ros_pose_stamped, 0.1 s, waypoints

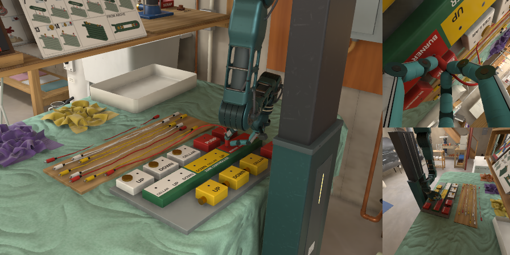R 210 -137 878, 66 33 -68, 63 25 74, 13, tips 0 -23 153, 9 5 150, -9 5 149. Base. Camera -490 1075 1549, 53 -74 -42, -81 -59 2
pose: {position: {x: 0.2101, y: -0.1365, z: 0.8783}, orientation: {x: 0.505, y: 0.764, z: 0.348, w: 0.202}}
gripper: {position: 0.0126}
thumb: {thumb_x: 0.0000, thumb_y: -0.0234, thumb_z: 0.1525}
index: {index_x: 0.0086, index_y: 0.0050, index_z: 0.1496}
middle: {middle_x: -0.0090, middle_y: 0.0052, middle_z: 0.1494}
base: {forward: 0.0000, left: 0.0000, turn_left: 0.000}

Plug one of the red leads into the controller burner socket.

pose: {position: {x: 0.2109, y: -0.1354, z: 0.8630}, orientation: {x: 0.505, y: 0.764, z: 0.347, w: 0.201}}
gripper: {position: 0.0000}
thumb: {thumb_x: 0.0000, thumb_y: -0.0231, thumb_z: 0.1525}
index: {index_x: -0.0040, index_y: -0.0008, index_z: 0.1419}
middle: {middle_x: 0.0024, middle_y: 0.0000, middle_z: 0.1429}
base: {forward: 0.0009, left: 0.0000, turn_left: 0.001}
